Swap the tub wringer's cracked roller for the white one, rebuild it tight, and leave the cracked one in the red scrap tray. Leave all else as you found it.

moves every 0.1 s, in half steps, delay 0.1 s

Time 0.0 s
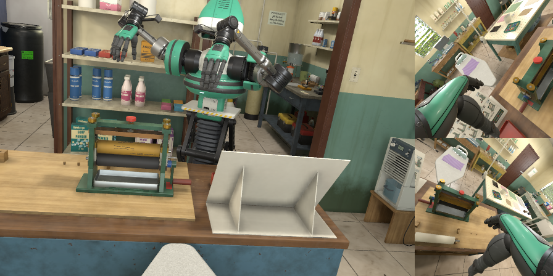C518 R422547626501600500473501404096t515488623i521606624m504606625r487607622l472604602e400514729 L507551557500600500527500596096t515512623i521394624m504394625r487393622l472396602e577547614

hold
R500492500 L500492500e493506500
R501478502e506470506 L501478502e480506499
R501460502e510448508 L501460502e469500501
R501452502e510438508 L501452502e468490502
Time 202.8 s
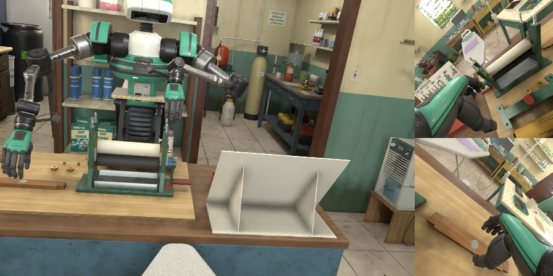C518 R357641530500600500511500401060t515509624i521584625m504585625r488585621l472587609e328563629 L472596591500600500488500599091t515506624i523398625m505402626r488443608l476432610e541567659

Li501496499l503529453
L500500500m501496500l501506465
Ll500499487
Lr501500498l501500498
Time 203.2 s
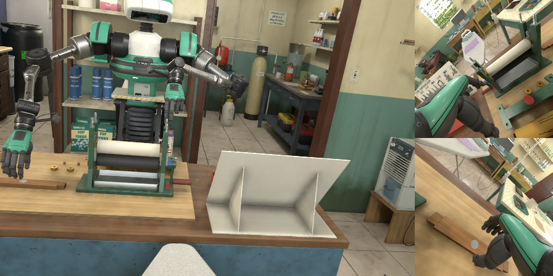C518 R357641530500600500511500401060t515509624i521584625m504585625r488585621l472587609e328563629 L472597591500600500488500599096t515512623i524395624m507393625r490461570l479462562e541567659

Lr501500498l500500498
Lr500500498l500499497
Lr500500498l500500498
Lr500499498l500500499
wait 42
R500516500500502500500t500501500i500499500m500499500r500499500l500499500 L500514500t500494502i500502501m500502500
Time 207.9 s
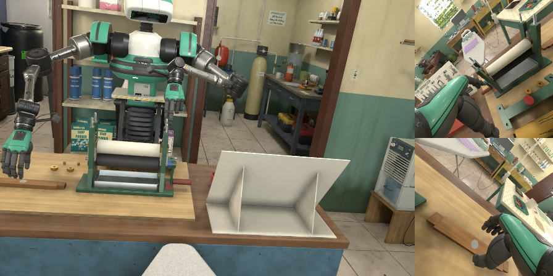C518 R357641530500600500511500401060t515509624i521584625m504585625r488585621l472587609e328563629 L472597591500600500488500599096t515512623i524395624m507393625r490460567l479461560e541567659

R500534500500504500500t500502500i500498500m500498500r500498500l500498500 L500528500t500486502i500507501m500508500
R500546500500504500500t500506500 L501534502t500483502i500511501m500512500
R502544499t500503500i500498500m500498500r500498500 L500526500t500488500i500512500m500511500
R500538500t500505500i500495500m500495500r500495500l500496500 L500514500t500491500i500511500m500512500
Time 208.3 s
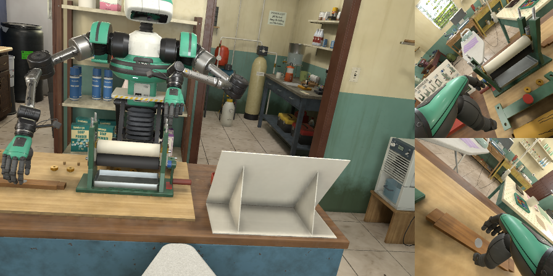C518 R357650530500600500509500400054t515513624i521582626m504582625r488582621l472585609e331567628 L472602591500600500488500599071t515494625i523409626m506406625r490460567l479461560e541569660

R501528502m500495500 Lt500497500i500511500m500512500
R500514500t500507500m500498500l500496500 Lt500495500i500501500m500501500r500500499
Rt501519497i499491499m500496499 Lt501484498i500504500m500503499r500500498l500500498
Rt500502500i500498500m500499500 Lt500498500m500504500r499500500l501500500
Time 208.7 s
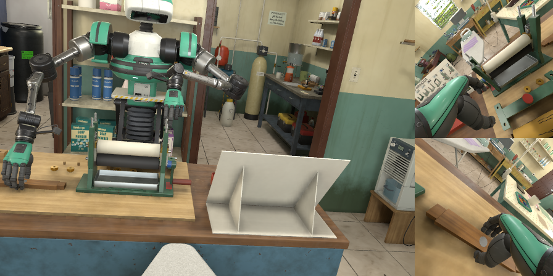C518 R357652530500600500509500400041t515520624i521576625m504578625r488578621l473580609e333569627 L472603591500600500488500599058t515486624i524414626m507413625r490460566l479461559e541569660

Rt501506499i500495499m500497499r500493500l500494500 Lt501492499i500508499m500510499r500500499l500500499
Rt501515496i500489498m500494499 Lt500507500i500501499m500502500r500500501l500500501
Rt503528491i499484496m500491498 Lt500505500i500499500
Ri499485497r500496499 L500500500
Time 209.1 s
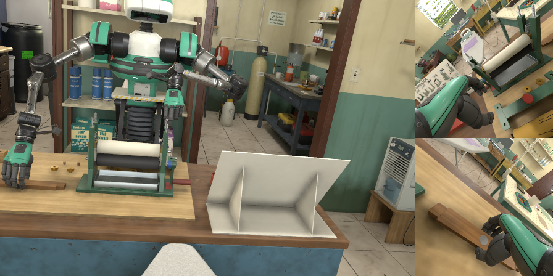C518 R357652529500600500509500400034t515524623i521574625m504574625r487574622l473574609e333569627 L472603591500600500488500599054t515487624i524418625m506418625r490460566l479461559e541569660

R498500501t503529491i499482496m500491498l500496500
R498486501i500481496m500490498
R498468501t502529490
R499444498t501529490
